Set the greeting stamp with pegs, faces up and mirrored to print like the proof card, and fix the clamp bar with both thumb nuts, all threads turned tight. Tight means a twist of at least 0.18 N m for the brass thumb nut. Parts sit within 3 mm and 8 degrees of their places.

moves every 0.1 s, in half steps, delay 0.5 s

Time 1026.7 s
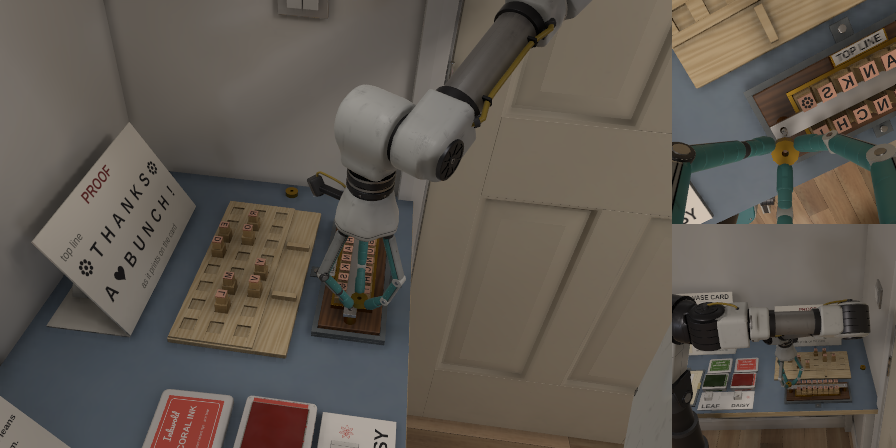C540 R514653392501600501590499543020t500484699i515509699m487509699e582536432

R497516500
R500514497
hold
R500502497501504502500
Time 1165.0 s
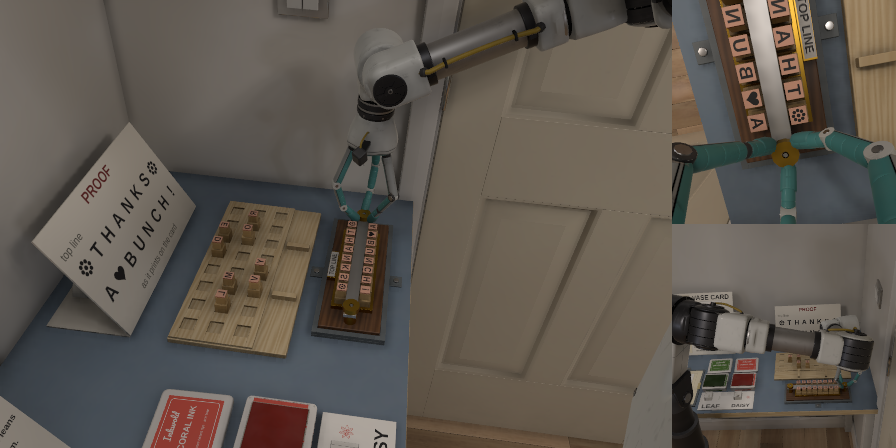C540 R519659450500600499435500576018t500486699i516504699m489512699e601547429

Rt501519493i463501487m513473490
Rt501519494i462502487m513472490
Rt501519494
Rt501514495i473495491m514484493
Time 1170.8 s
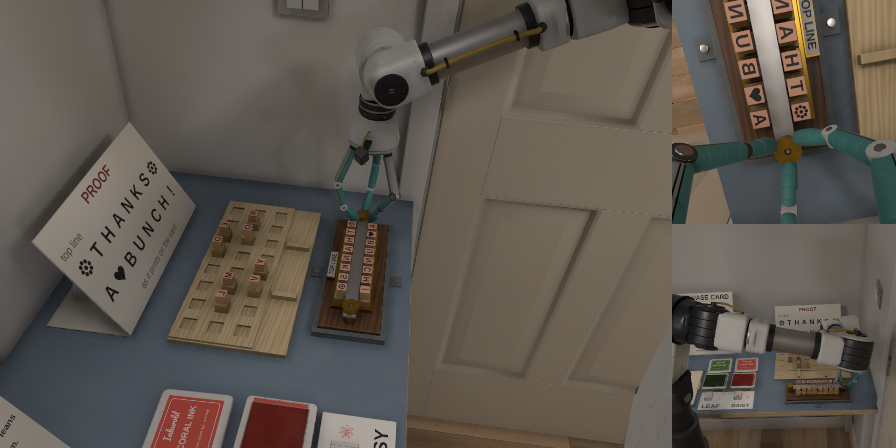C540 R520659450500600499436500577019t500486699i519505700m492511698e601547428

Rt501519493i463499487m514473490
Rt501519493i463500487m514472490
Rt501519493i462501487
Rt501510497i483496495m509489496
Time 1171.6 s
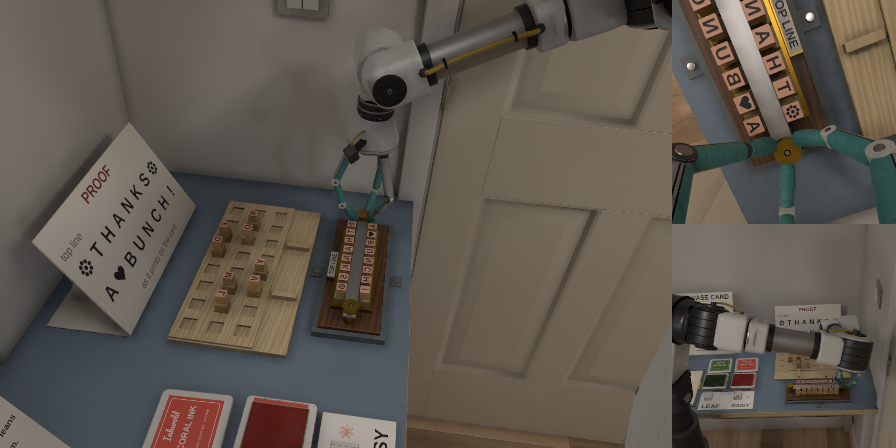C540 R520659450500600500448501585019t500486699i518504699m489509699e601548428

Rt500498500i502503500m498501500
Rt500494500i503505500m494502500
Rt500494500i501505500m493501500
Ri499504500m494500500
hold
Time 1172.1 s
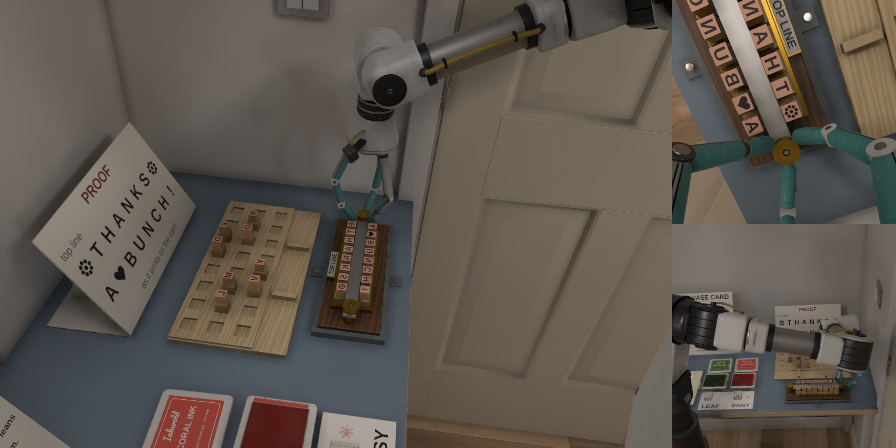C540 R519659450500600500449500586024t500483699i520505700m488512699e601548428

R502498496500490500500i499501500m498499500
R502498496500472500500
R502496496500446500500
R500496497500418500500
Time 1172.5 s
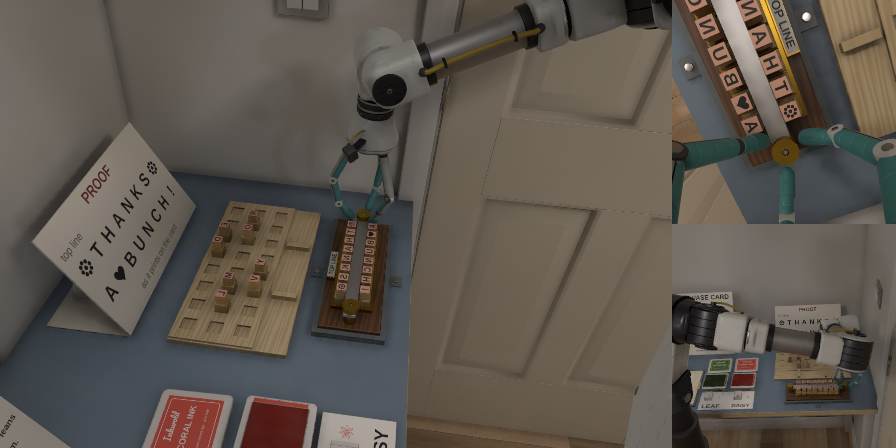C540 R519659450500600500449500586034t500477699i522510700m481513699e601548428

R500496497500410500500i500501500
R500498497500420500500
R500498497500444500500
R500496497500470500500
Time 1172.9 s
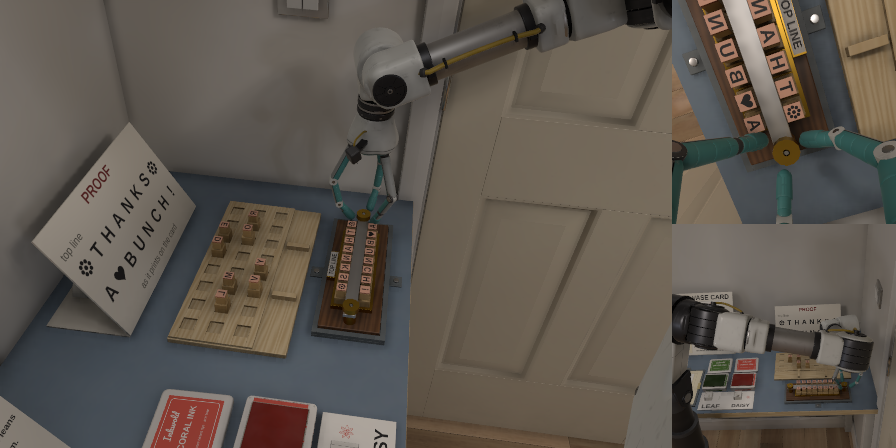C540 R520659450500600500441500581035t500476699i521511700m480512699e601548428

R500496497
hold
hold
Rt500502500i497498500m502499500
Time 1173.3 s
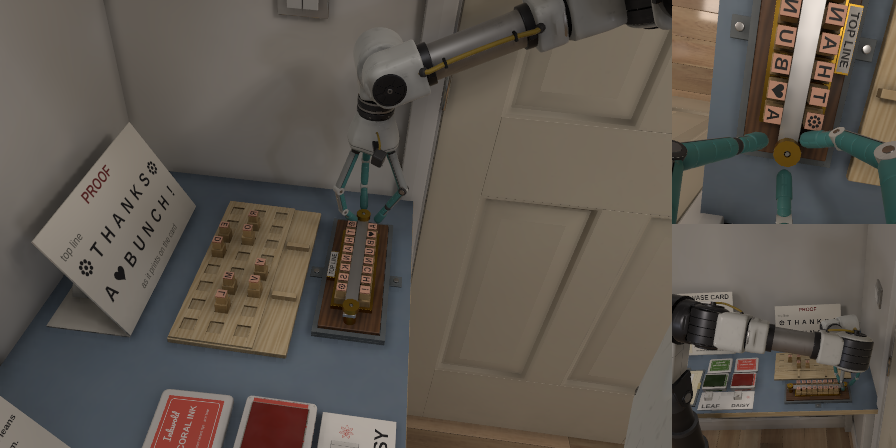C540 R520659450500600500410500543035t500476699i521512700m479512699e601548428

Rt500504500i495497500m504498500
Rt500504500
Rt500504500i499499500m504498500
Rt500504500m504497500
Rt500504500
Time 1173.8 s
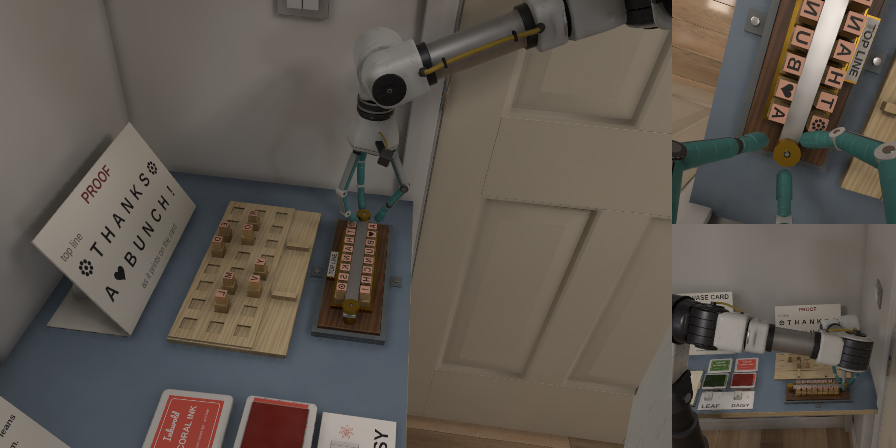C540 R520659450500600499406500535035t500476699i521512700m479512699e601548428

Rt500504500m500499500
Rt500504501m499500500
Rt500501500
Rt500505498i491494497m509495497
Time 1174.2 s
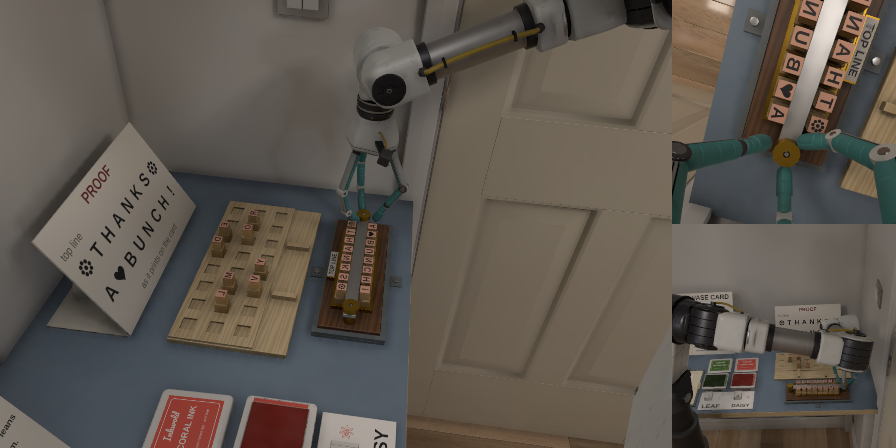C540 R519659450500600499406500535026t500481699i518511700m484510699e601548428

Rt500510495i484490494m516491494
Rt500514494i479487491m520489492
Rt500514495i480486492
Rt500516495i479484491m521490492
Rt500517493i477482489m524489490
R500496497500508500500t500518493i476481489m525488490e498494501
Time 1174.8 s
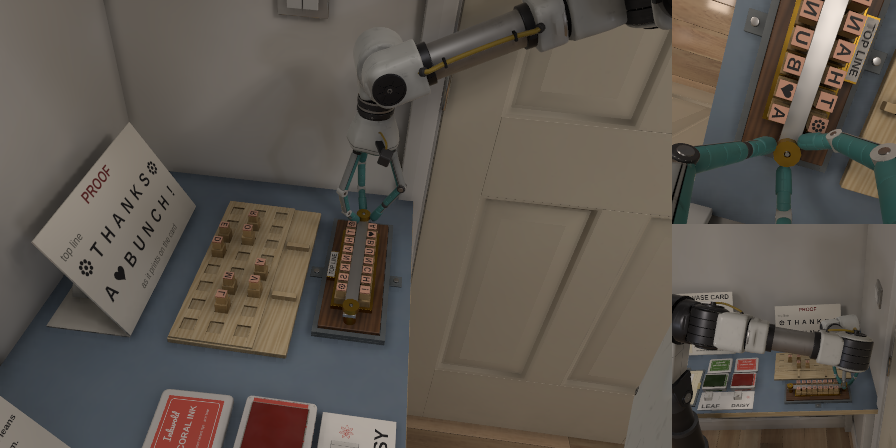C540 R520659450500600499406500535023t500486699i518511700m484509699e601548428

R500496497500516500500i476480489
R500496497500522500500m525489490
R500496497500524500500
R502496496500524500500
R500496494500524500500
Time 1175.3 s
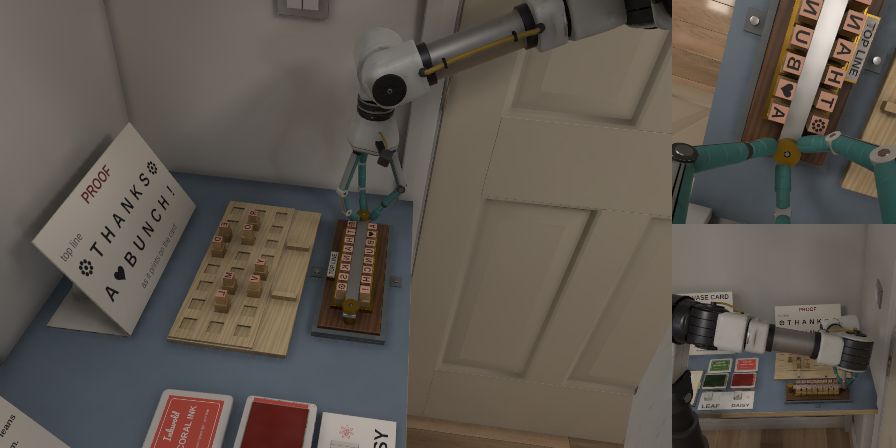C540 R520659450500600499407500536019t500487698i515511699m486507699e601547429

R500496494500524500500t500515495i478485491m518489493
R499496496500524500500t500517494i475485489m520487491
R499496496500524500500t500518493i473485488m520485490
R499496496500524500500i471486488
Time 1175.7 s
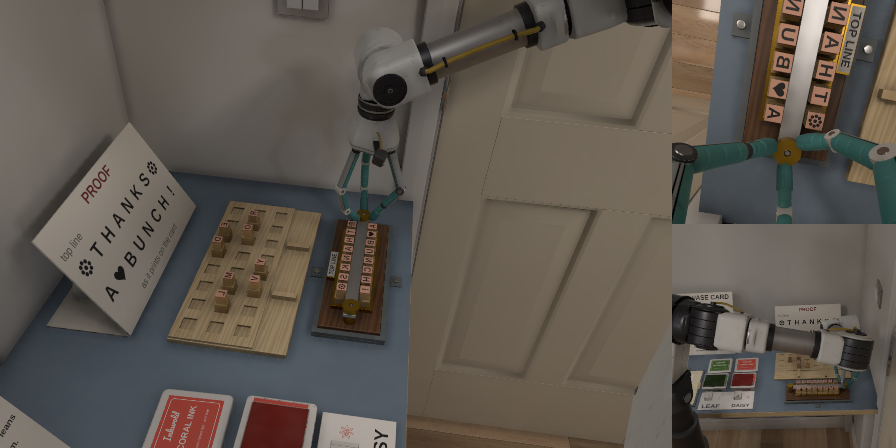C540 R520659450500600499413500549018t500487698i517509699m488508699e601547429

R498496494500526500500i471488489m518484491
R498496494500526500500
R498496494502526499500i470490489m517482491
R498496494500524500500
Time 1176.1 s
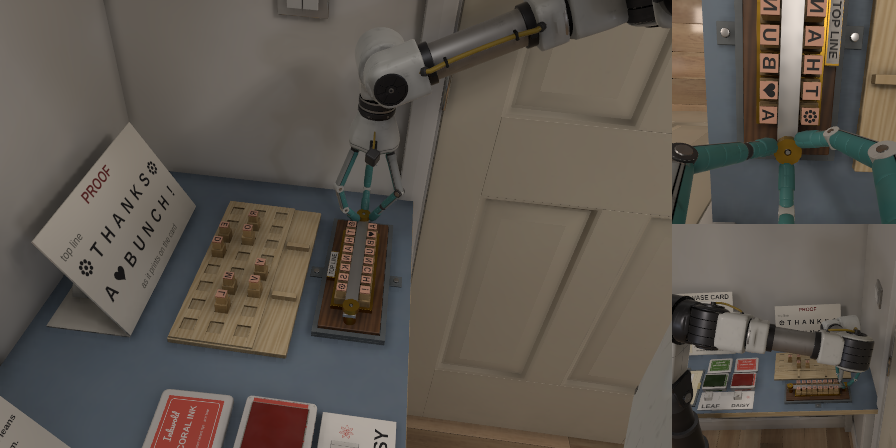C540 R520659450500600499420500560018t500487698i519507699m490509698e601547429

R498496494501524502500i468493488m514480491
R496496495501526502500
R496496495500526500500t501517494i467495489m513478492
R496496495500524500500t501517494i466496488
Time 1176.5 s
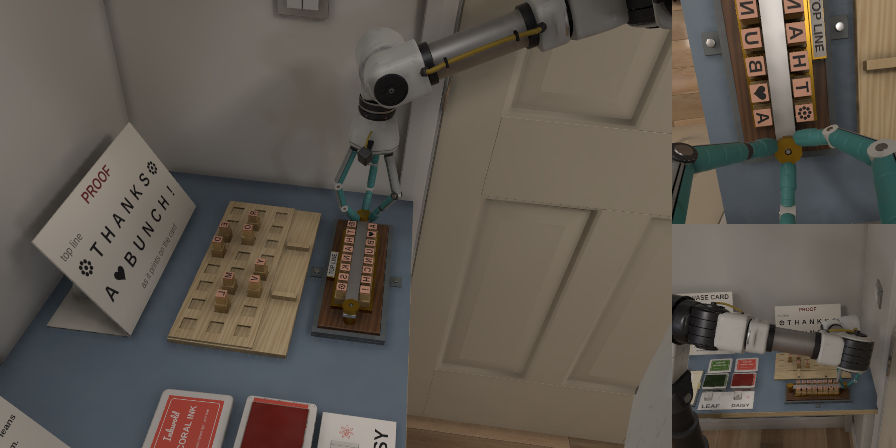C540 R520659450500600499430500571018t500487698i520505699m491510698e601547428

R495496497500518500500t501517494i465497488m512478492
R496496495
Rt501518494m515481491
Rt501518494i466496488m515481491
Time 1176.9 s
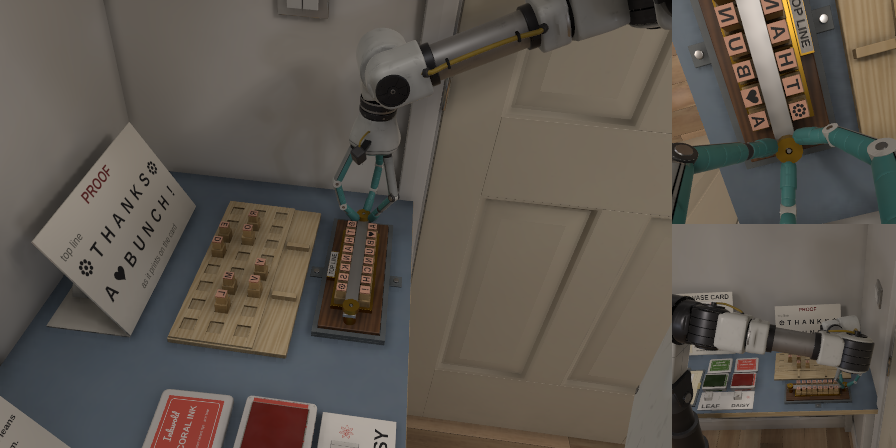C540 R520659450500600500442500582018t500487698i521504699m492510698e601548428

Rt501517494
Rt501513496i474497492m513487494
Rt500504499i491499498m504495498
Rt500499500i501500500m499500500
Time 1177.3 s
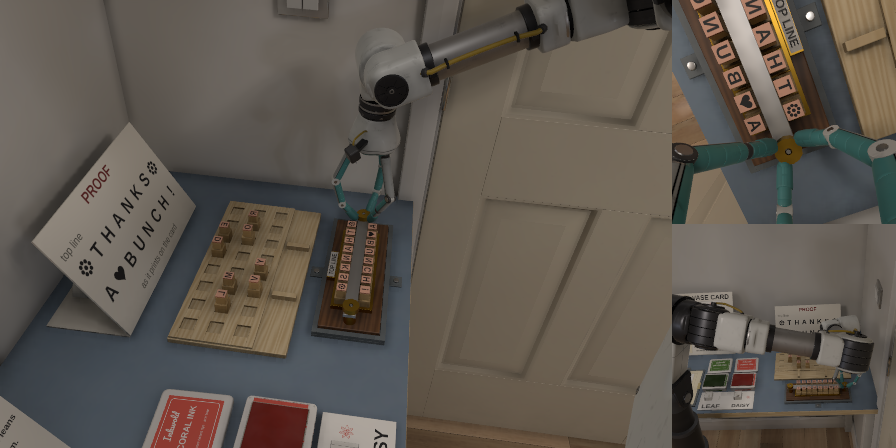C540 R520659450500600499448500586019t500487698i520506699m489508699e601548428

Rt500499500i501501500m499500500
Rt500498500i501502500m498500500
Rt500499500i502502500m498500500
Rt500495500i504503500m494503500
Rt500493500i501503500m493504500
Rt500493500i498503500m494503500
Rt500497501
R502496499500496500500i498501500
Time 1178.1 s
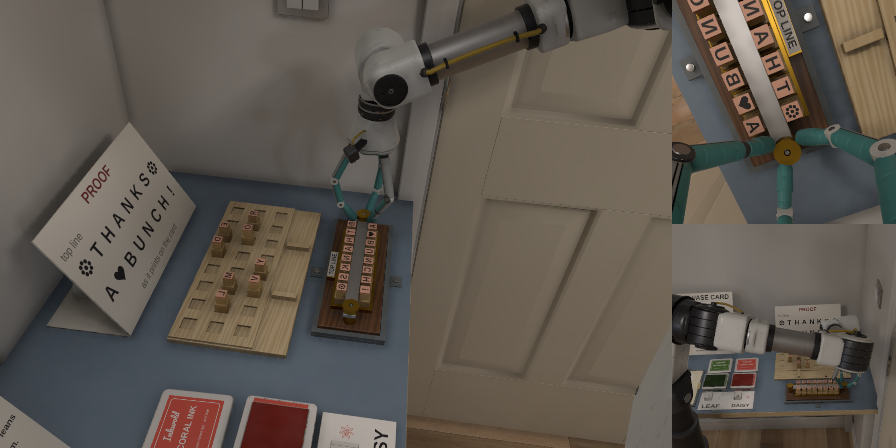C540 R520659450500600499449500586024t500484699i521507700m486509699e601548428

R503496497500482500500t500499501
R500496497500460500500
R500498497500432500500
R500498497500412500500e494494502
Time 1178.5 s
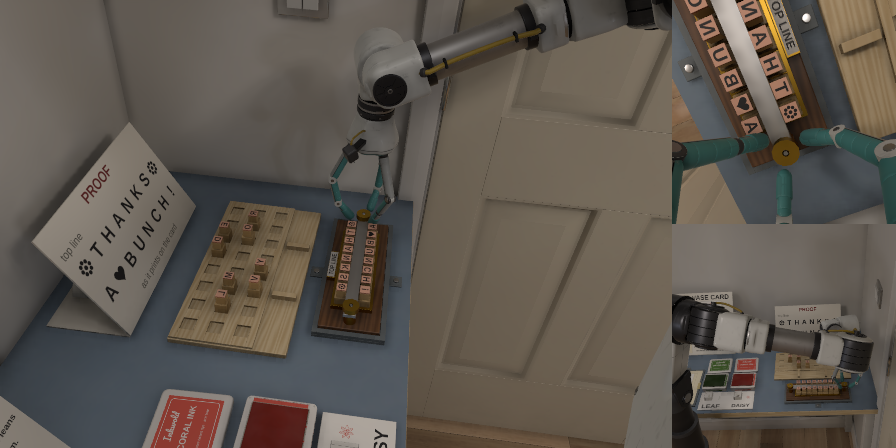C540 R519659450500600500449500586035t500477699i522511700m479512699e601548428

R500498497500414500500
R500496497500430500500
R502496496500458500500
R500496497501480502500
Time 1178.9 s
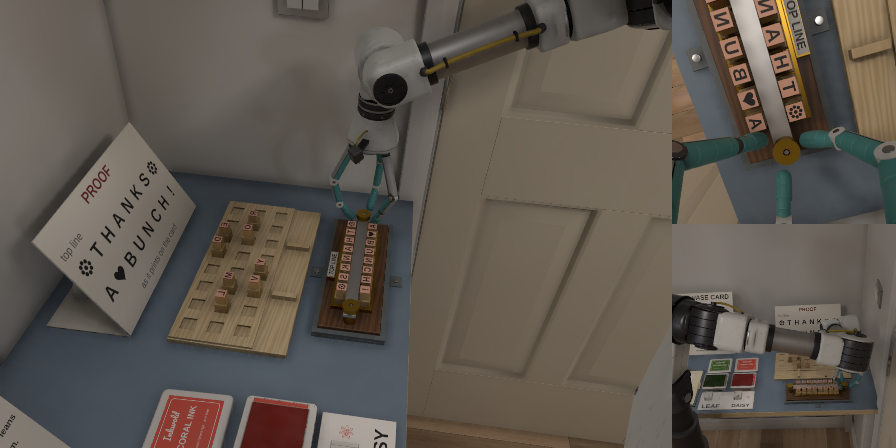C540 R520659450500600499437500578035t500476700i521512700m479512699e601548428

hold
hold
R500498497500500500500
hold
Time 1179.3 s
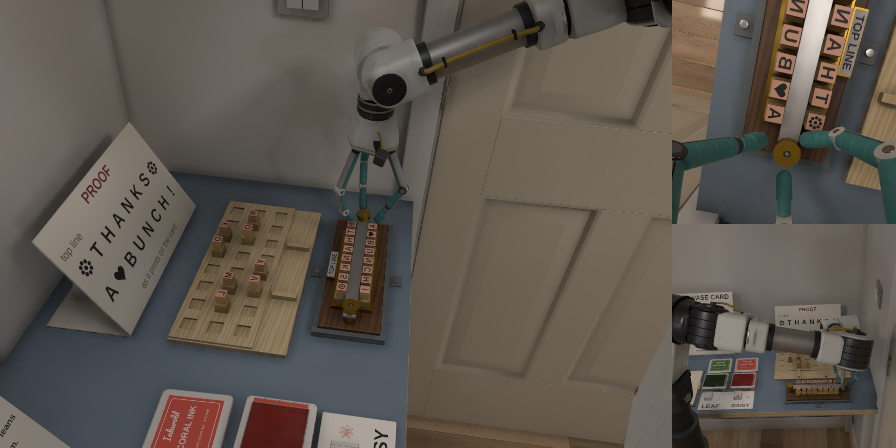C540 R520659450500600499407500537035t500476700i521512700m479512699e600547429

Rt500504500i497499500m502499501
Rt500506500i495498500m503498501
Rm504498500
Rt500506500i496497500m505497500
Rt500506500i500500499m505497500
Rt500506500m504497500
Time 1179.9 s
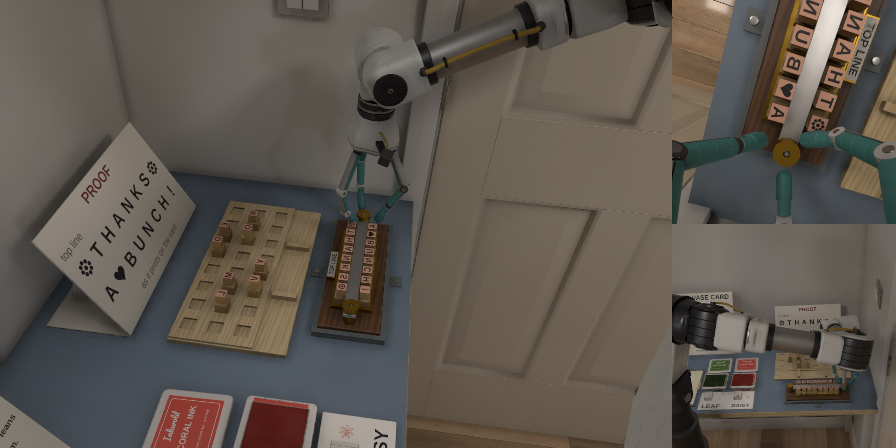C540 R519659450500600499406500535035t500476700i521512700m479512699e601547429

Rt500502499i498499499m501499499
Rt500508497i488493497m510494496
Rt500514494i480488493m518489492
Rt500516494i480487492m519489492
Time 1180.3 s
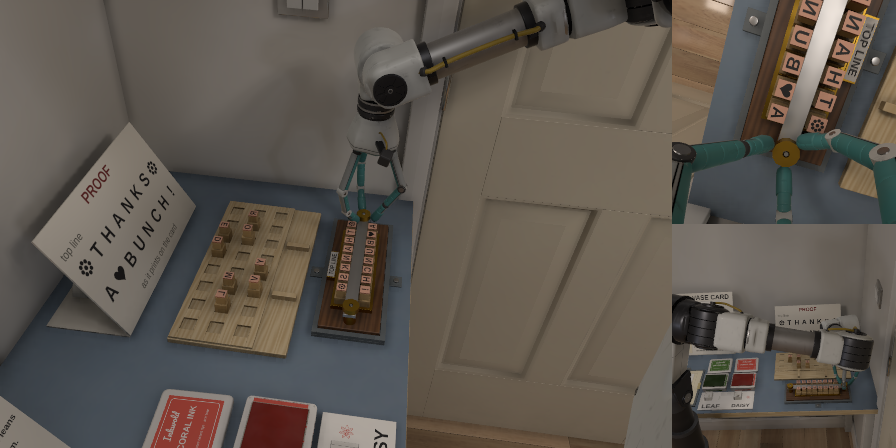C540 R519659450499600499406500535024t500484700i517510700m484509700e600547429

Ri481487493
Ri482487493m518490493
Rt500517494i479485492m520488492
R502496499500508500500t500519493i477483490m523487490
R502496499500516500500t500521492i474482489m525485489
R503496497502522499500
R502496496502524499500
R502496496502524499500m523484489
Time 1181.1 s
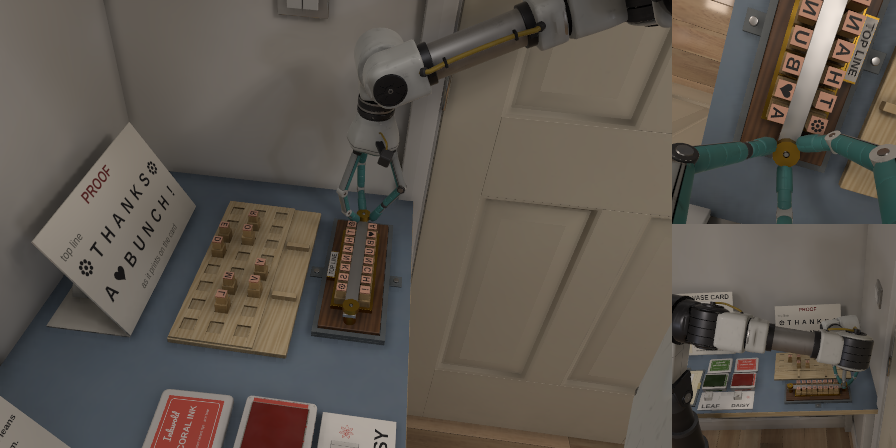C540 R519659450499600499406500535020t500486699i516511699m486509699e601547429

R500496497500526500500
R500496497500526500500m522482489
R500496497500524500500
R502496496500524500500i472487488m520480489
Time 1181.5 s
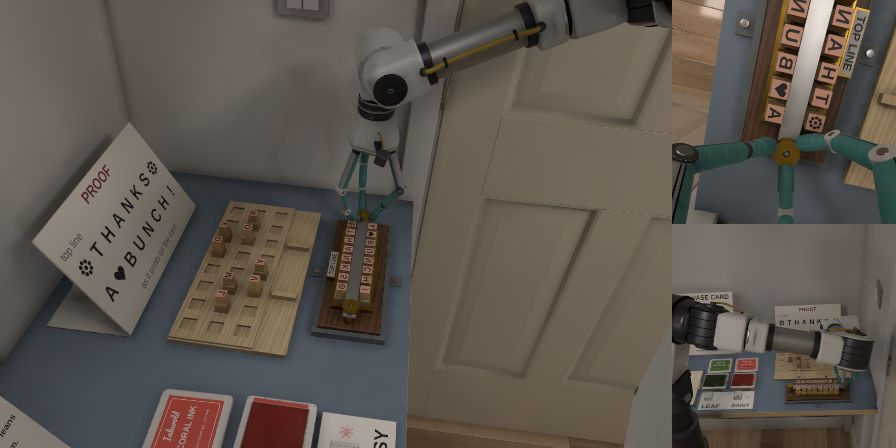C540 R520659450500600500411500545019t500486699i516509699m488510699e601547429

R500496494500524500500
R500496494500526500500i471489489m518479490
R499496496500526500500
R499494496500526500500t500519493i469490489m520484491
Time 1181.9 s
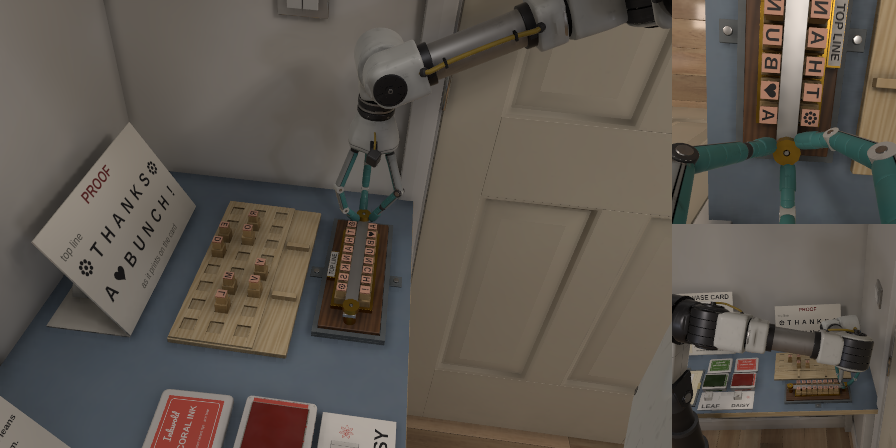C540 R520659450500600500419500558019t500486699i518507699m490511699e601547429

R497496497500524500500
R497496497500524500500i468492488m519485491
R497496497501524502500
R497496497501526502500t501519493i467494488
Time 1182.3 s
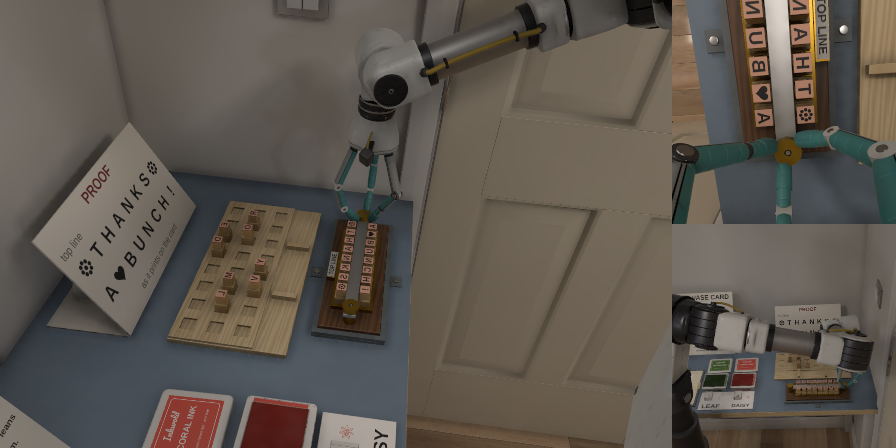C540 R520659450500600499428500570018t500487698i519507699m488506698e601547428

R497496497500524500500t501519493i466495488m518483491
R497496497500518500500
Rt501518493i465497487m517481490
Rt501518493i464498487
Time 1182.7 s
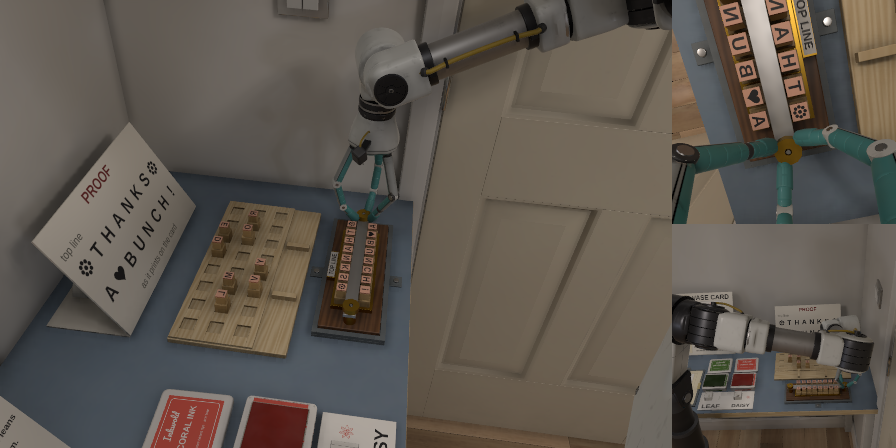C540 R520659450500600499439500579018t500487698i520505699m489507698e601548428

R496496498
Rt501518493i463499487m516480490
Rt501513495i475493491m514486493
Rt500505499i490500498m504495498
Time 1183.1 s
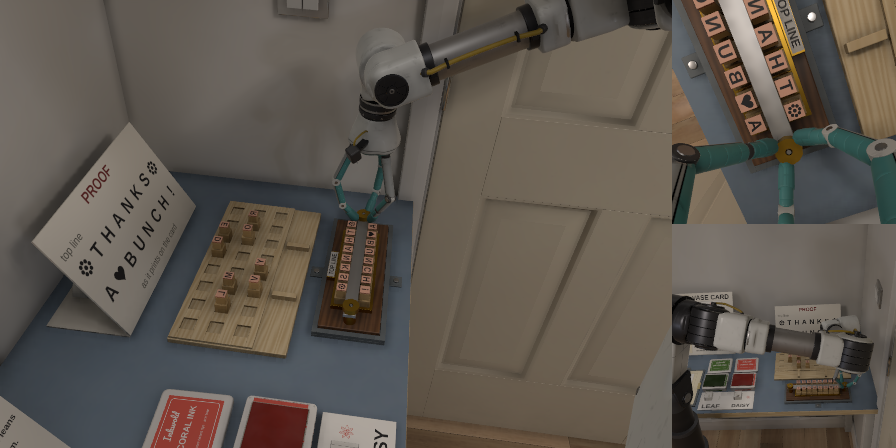C540 R520659450500600499448501585018t500488698i520505699m490509698e601548428

Rt500499500i500501500m499500500
Rt500499500i501502500m499501500
Rt500499500i501502500m498501500
Rt500499500i502502500m498501500
Rt500494500i504504500m494503500
Rt500492500i501505500m493502500
Rt500492500i498504500
Rt500497501m497500501
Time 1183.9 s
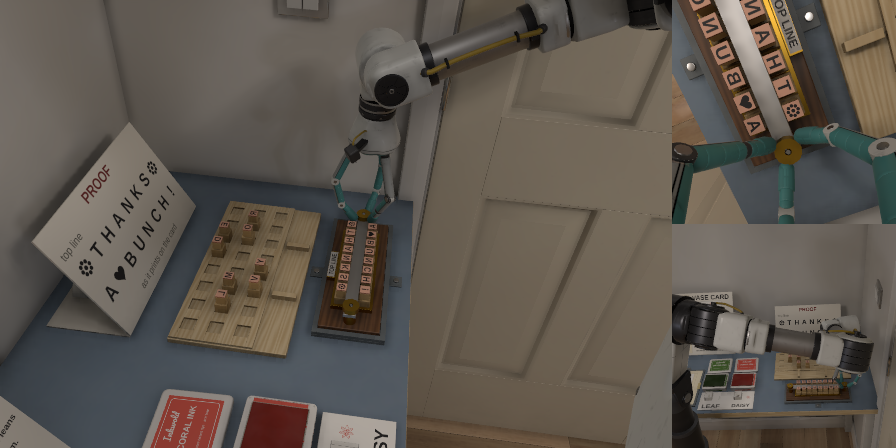C540 R520659450500600499449500586023t500485699i522506700m488510699e601548428

R503496497502498499500m498500501
R502496496502482499500
R500496497500460500500
R500498497500430500500i499501500e498494501
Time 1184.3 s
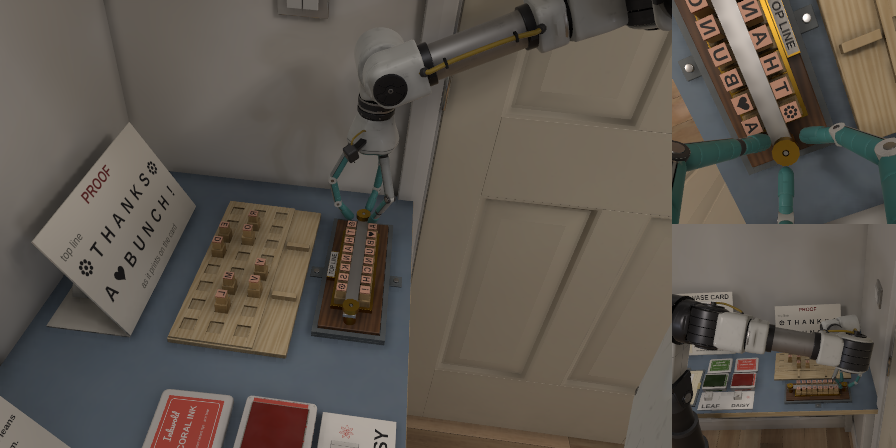C540 R519659450499600499449500586034t500478699i524510700m482512699e601548428

R500498497500412500500
R500498497500414500500
R500496497500430500500
R503498497500458500500
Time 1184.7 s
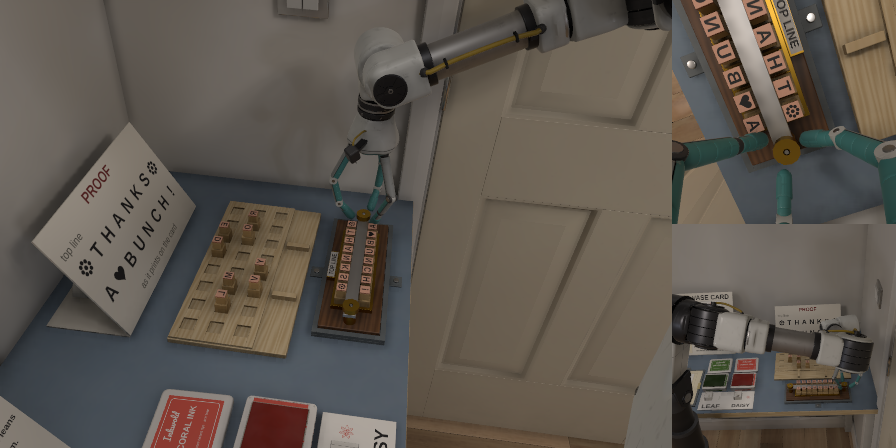C540 R520659450500600500441500581035t500476700i522511700m479512700e601548428

R502496496500480500500
hold
R500496497
hold
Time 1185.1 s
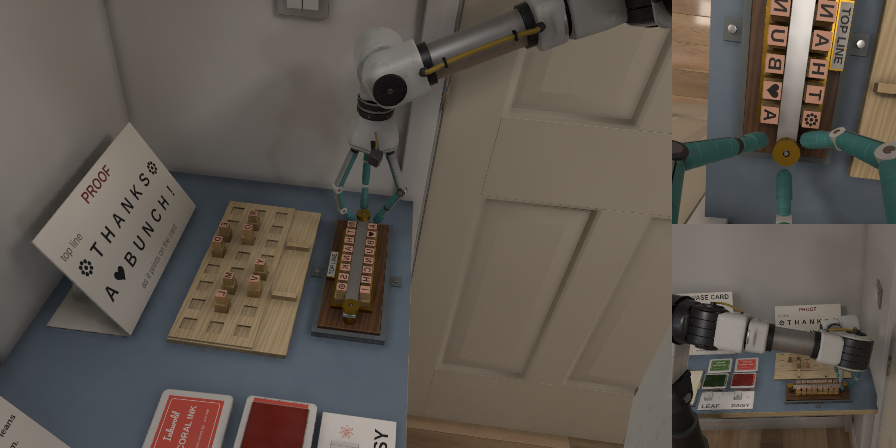C540 R519659450500600500410500543035t500476700i521512700m479512700e600547429

Rt500504500i498498500m503498500
R500498497t500506500i496497500m505497500
Rt500506500i496497500
Rt500506500i495498500m505497500
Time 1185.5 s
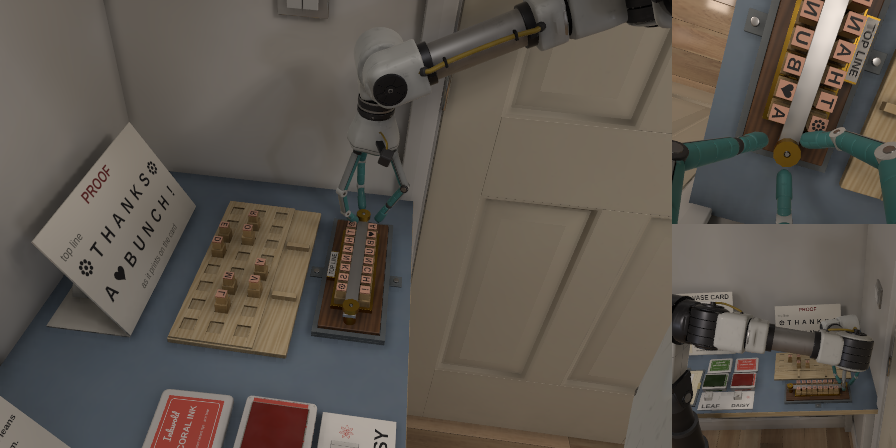C540 R520659450500600499406500535035t500476700i521512700m479512700e601547429

Rt500506500i499500500m505497500
Rt500506500m505497500
Rt500505498i493496498m506496498
Rt500512495i483489494m515491494
Rt500515493i478487491m519488491
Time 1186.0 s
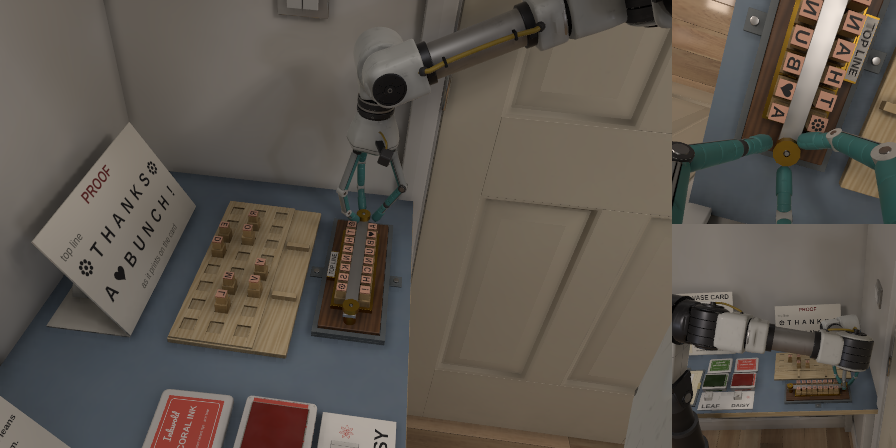C540 R519659450500600499406500535026t500482700i518510700m484510700e600547429

Ri480487492
Rt500515494i480486491m519489491
R502496496500508500500t500514495i481487492m518490492
R502496496500516500500t500515495i480486492m519489492
R502496496500522500500t500517494i478484490m522487490
R502496496500524500500t500514495i481487492m518489492
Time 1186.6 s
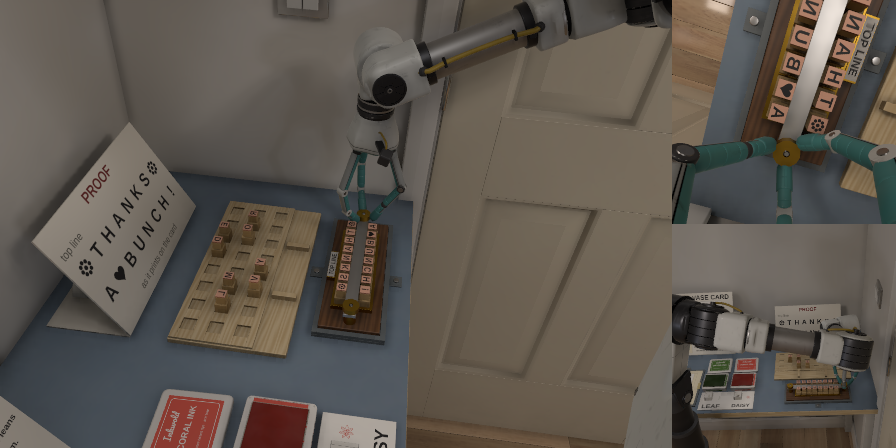C540 R519659450500600499406500535020t500486699i516511700m487508700e600547429

R500496497500524500500m517488493
R500496497502526499500t500516495i477488491m519486491
R500496497502526499500t500518494i474487490m521483490
R502496496500526500500t500519493i472488488m522482489
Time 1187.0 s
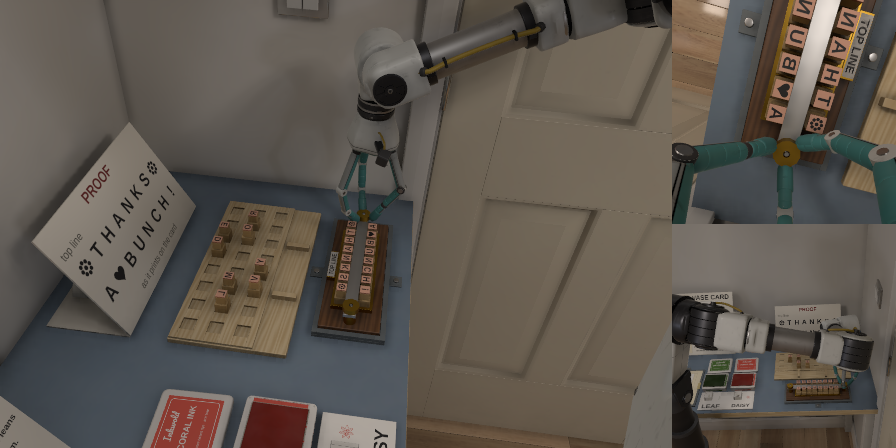C540 R519659450500600499408500540020t500486699i516510699m487509699e601547429

R502496496500524500500t500520493i470487488m521480489
R502496496500524500500i470488488
R499496496500524500500m519478489
R499496496500526500500i470490488
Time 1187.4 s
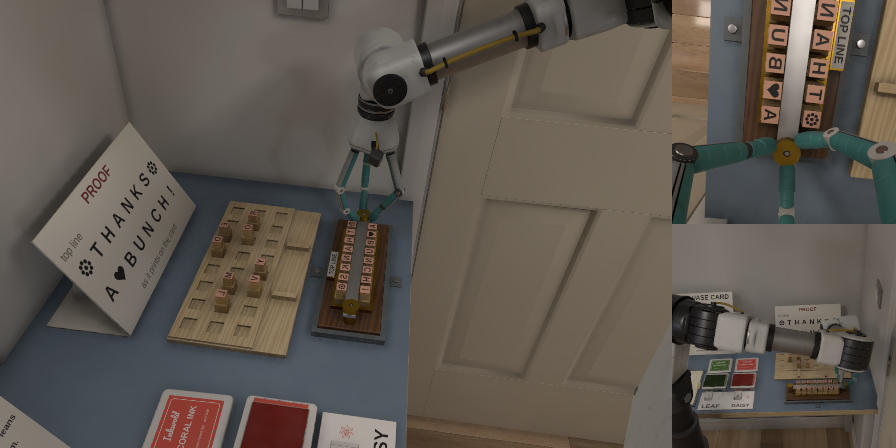C540 R520659450500600499416500554020t500486699i518508699m489510699e601547428

R499496496500526500500
R499496496501526502500i469492488m521486490
R497496497501524502500
R497496497501526502500t501518493i467493488e498496501
